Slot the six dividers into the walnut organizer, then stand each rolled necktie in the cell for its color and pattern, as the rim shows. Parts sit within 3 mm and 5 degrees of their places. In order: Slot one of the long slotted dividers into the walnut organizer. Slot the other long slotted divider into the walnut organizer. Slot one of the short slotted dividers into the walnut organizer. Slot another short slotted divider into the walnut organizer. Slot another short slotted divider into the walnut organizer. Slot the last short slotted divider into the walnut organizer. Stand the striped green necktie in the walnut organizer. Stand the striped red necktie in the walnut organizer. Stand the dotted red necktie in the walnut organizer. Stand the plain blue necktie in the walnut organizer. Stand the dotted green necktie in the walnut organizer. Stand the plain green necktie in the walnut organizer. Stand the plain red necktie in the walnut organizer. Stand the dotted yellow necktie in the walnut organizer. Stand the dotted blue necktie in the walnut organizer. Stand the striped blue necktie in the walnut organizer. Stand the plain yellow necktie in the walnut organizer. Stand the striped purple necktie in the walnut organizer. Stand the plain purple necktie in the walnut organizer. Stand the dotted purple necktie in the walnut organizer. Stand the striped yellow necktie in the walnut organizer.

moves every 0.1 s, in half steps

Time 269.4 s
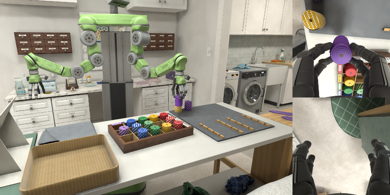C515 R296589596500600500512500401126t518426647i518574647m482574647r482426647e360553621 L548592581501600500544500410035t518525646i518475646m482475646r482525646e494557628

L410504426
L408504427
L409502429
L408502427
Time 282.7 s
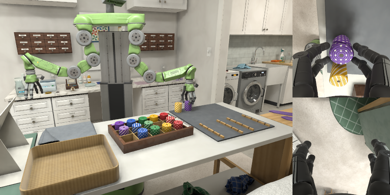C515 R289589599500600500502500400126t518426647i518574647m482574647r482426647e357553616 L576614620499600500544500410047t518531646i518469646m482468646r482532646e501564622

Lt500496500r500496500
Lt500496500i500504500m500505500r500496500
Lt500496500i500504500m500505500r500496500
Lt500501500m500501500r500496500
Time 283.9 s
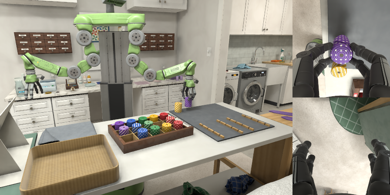C515 R289589599500600500502500400126t518426647i518574647m482574647r482426647e357553616 L576603619500600500544500410035t519525646i518475645m482476646r482525646e501561621

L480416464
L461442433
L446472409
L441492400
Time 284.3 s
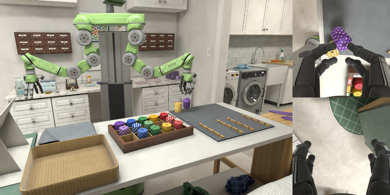C515 R289589599500600500502500400126t518426647i518574647m482574647r482426647e357553616 L567592606500600500544500410019t519519644i518484643m482485643r482516643e498556619

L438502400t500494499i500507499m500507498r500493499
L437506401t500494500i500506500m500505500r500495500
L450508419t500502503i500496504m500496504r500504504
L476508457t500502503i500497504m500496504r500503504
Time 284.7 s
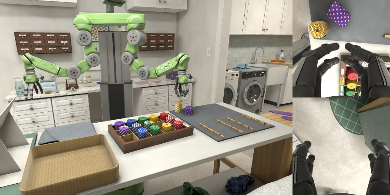C515 R289589598500600500502500400126t518426647i518574647m482574647r482426647e357553616 L555592588500600500544500410014t518516645i518486645m482487645r482514645e492557616

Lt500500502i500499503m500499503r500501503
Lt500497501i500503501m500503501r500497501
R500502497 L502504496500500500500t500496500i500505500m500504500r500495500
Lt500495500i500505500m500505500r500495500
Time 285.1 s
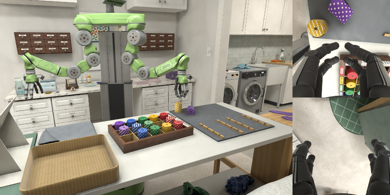C515 R289588599500600500502500400126t518426647i518574647m482574647r482426647e357553616 L555592588500600500544500410011t519514647i518487647m482488647r482513647e492557616

Lt500495500i500505500m500505500r500495500
R499506496 Lt500495500i500505500m500505500r500495500
Lt500495500i500505500m500505500r500495500
L503506497502496499500t500506500i500492500m500492500r500507500
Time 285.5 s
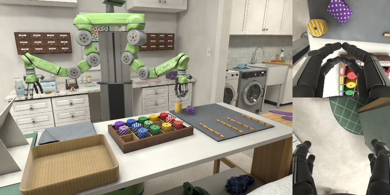C515 R289588598500600500502500400126t518426647i518574647m482574647r482426647e357553616 L555592588500600500544500410000t519508647i518493647m482493647r482508647e492557616

L507506496505492493500t500513500i500486500m500486500r500514500
L512506495507484486500t500518500i500481500m500481500r500519500e480500514
L515508493510478481500t500518500i500480500m500480500r500520500e478500514
L516508491513476481500t500518500i500481500m500480500r500519500e481504511
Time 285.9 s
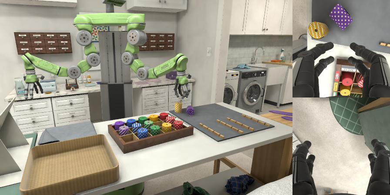C515 R289588598500600500502500400126t518426647i518574647m482574647r482426647e357553616 L557592587508600505554500416035t519526647i518475647m482475647r482525647e490558616

L516512491514474480500t500516500i500483500m500483500r500517500e485510507
L516512491516474481500
L519514492516474481500
L519516492517474483500
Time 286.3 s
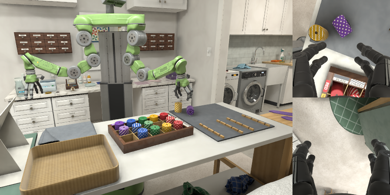C515 R289589598500600500502500400126t518426647i518574647m482574647r482426647e357553616 L561594587521596521570500429067t519542647i518459647m482459647r482541647e491560613

L519518492518474482500
L519520492520474483500
L519520492520474486500
L519522492520474486500
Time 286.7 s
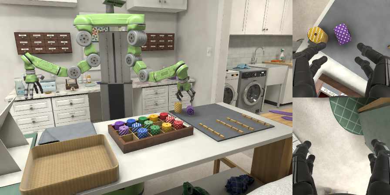C515 R289588598500600500502500400126t518426647i518574647m482574647r482426647e357553616 L565597586526589539583500444067t519542647i518459647m482459647r482542647e494560608

L521522490520474486500
L521524490521474487500
L521526490522474489500
L521528490522476492500
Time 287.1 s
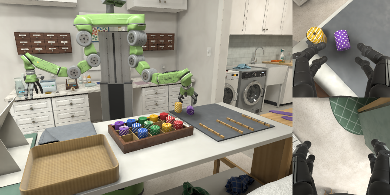C515 R289588598500600500502500400126t518426647i518574647m482574647r482426647e357553616 L568600586524580555591500459067t519542647i518459647m482459647r482542647e500559600

L521530490522476492500
L521538490522476492500
L522552489520478493500
L518556490515484495500
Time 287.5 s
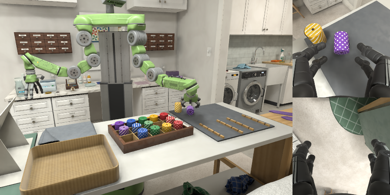C515 R289588598500600500502500400126t518426647i518574647m482574647r482426647e357553616 L572608585516567573597500478067t519542647i518459647m482459647r482542647e509556590

L511548491506492498500
L505534493
L503518495
hold
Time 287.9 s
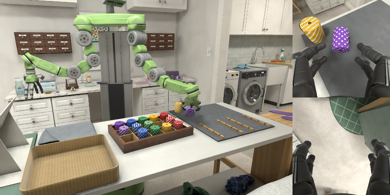C515 R289588598500600500502500400126t518426647i518574647m482574647r482426647e357553616 L573613585515566574598500480067t519542647i518459647m482459647r482542647e512557587

hold
hold
L506514500
L508522509500498500500
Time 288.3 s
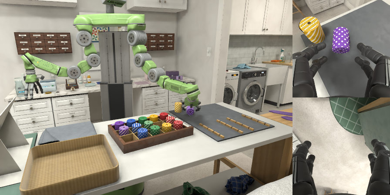C515 R289588598500600500502500400126t518426647i518574647m482574647r482426647e357553616 L573614585515566574598500480067t519542647i518459647m482459647r482542647e512557588

L508530522
L511534528
L510540533
L510538531
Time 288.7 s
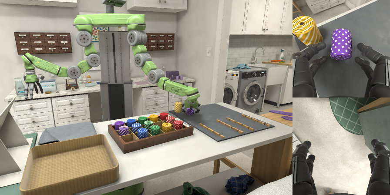C515 R289588599500600500502500400126t518426647i518574647m482574647r482426647e357553616 L574620593515566574598500480067t519542647i518459647m482459647r482542647e511560591

L508532522
L506524513
L504516505
hold
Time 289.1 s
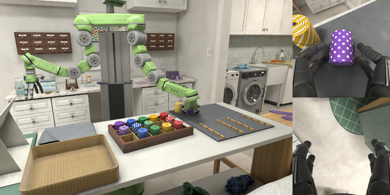C515 R289588598500600500502500400126t518426647i518574647m482574647r482426647e357553616 L575623596515566574598500480067t519542647i518459647m482459647r482542647e511562594

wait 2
Lt500495500i500505500m500505500r500495500
hold
Lt500495500i500505500m500505500
Lt500495500i500505500m500505500r500495500
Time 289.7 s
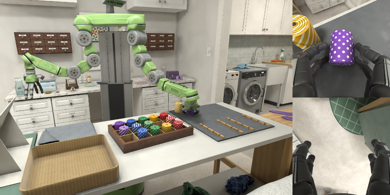C515 R289588598500600500502500400126t518426647i518574647m482574647r482426647e357553616 L575623596515566574598500480058t519537647i518463647m482463647r482537647e511562594

Lt500495500i500505500m500505500r500495500
Lt500495500i500505500m500505500r500495500
Lt500495500i500506500m500506500r500494500
Lt500495500i500506500m500506500r500494500
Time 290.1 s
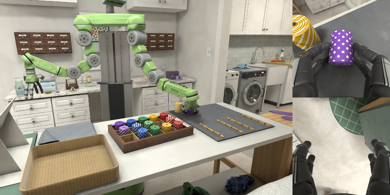C515 R289588598500600500502500400126t518426647i518574647m482574647r482426647e357553616 L575623596515566574598500480046t519531647i518469647m482469647r482532647e511562594

Lt500498500i500506500m500506500r500494500
Lt500496499i500505499m500505499r500495499
Lt500491497i500513496m500513496r500487496
Lt500485496i500520494m500520494r500479494
L505496496t500485496i500520494m500521494r500479494
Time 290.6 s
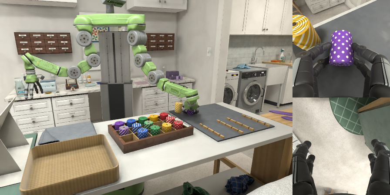C515 R289588598500600500502500400126t518426647i518574647m482574647r482426647e357553616 L575623596515566574598500480040t519528646i518472646m482472646r482528646e511562594

L505478496
L502462496i500519494m500519494
L502450496t500488496
L503452495498500501500
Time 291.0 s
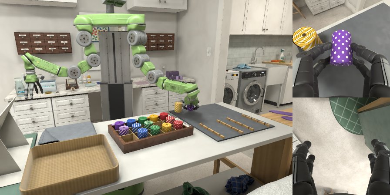C515 R289588598500600500502500400126t518426647i518574647m482574647r482426647e357553616 L575615596515566573598500480038t519527646i518473646m482473646r482527646e509561595

L503466495493502504500
L503482495483506504500
L505494493474510506500
L505500490470512508500
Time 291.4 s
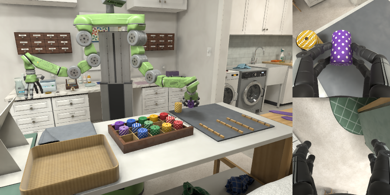C515 R289588598500600500502500400126t518426647i518574647m482574647r482426647e357553616 L575609595516575564597500476037t519527646i518474646m482474646r482527646e506561599

L505502490467512510500
L506502492465512511500
L506502492465512511500
L505502490466512513500
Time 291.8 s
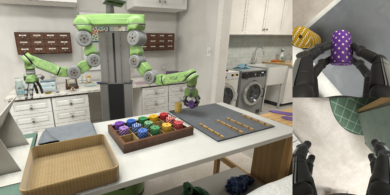C515 R289588598500600500502500400126t518426647i518574647m482574647r482426647e357553616 L576609593514591538594500466037t519527646i518474646m482474646r482527646e504563605

L506502492466512513500
L508502491466512513500
L506504492468514514500
L506504492466514516500
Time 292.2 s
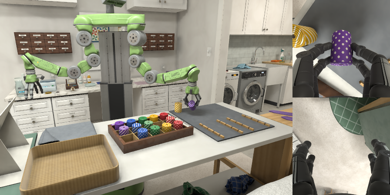C515 R289588598500600500502500400126t518426647i518574647m482574647r482426647e357553616 L577609591506599514590500457037t519527646i518474646m482474646r482527646e505564610

L506504492467512517500
L506504492467512517500
L506506492469512519500
L509504492469512519500
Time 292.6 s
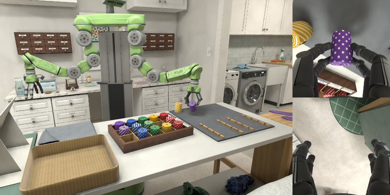C515 R289588598500600500502500400126t518426647i518574647m482574647r482426647e357553616 L577609589494599490586501449037t519527646i518474646m482474646r482527646e509563613

L509504492469512519500
L508504491469512519500
L508506491470512520500
L506508492471512522500
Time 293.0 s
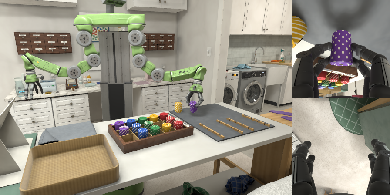C515 R289588598500600500502500400126t518426647i518574647m482574647r482426647e357553616 L578609587477593469581500441037t519527646i518474646m482474646r482527646e516560615

L508506491471514522500
L508506491473512523500
L508508491474512522500
L506508492479510518500
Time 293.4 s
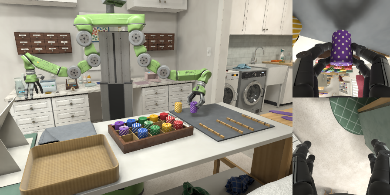C515 R289588598500600500502500400126t518426647i518574647m482574647r482426647e357553616 L579610586461581456575501434037t519527646i518474646m482474646r482527646e527555617

L506506492486506512500
L503514495492504506500
L500532494
L499540496
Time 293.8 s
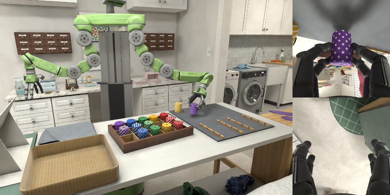C515 R289588598500600500502500400126t518426647i518574647m482574647r482426647e357553616 L579613585455575452573500432037t519527646i518474646m482474646r482527646e532553618

L502534496
L503526497
L500522497
L500518497
